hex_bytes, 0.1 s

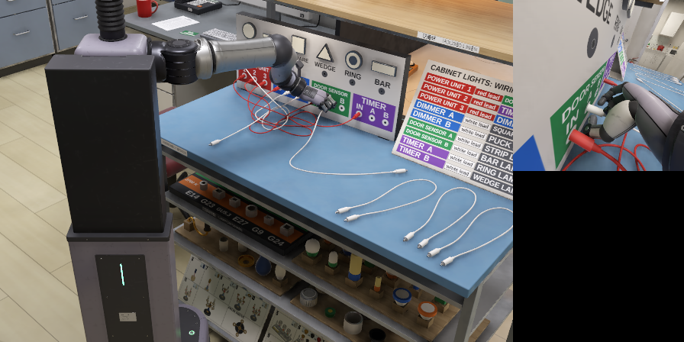R 246 892 1867, 49 79 38, 73 -14 -67, 12, tips 15 22 90, 14 58 91, 5 36 62, -8 33 57. Base. Camera 1796, 1 52 85, 100 -1 0

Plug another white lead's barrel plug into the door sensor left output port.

7EB83C793800800800D3D800800800800800800800800800800800800800800800
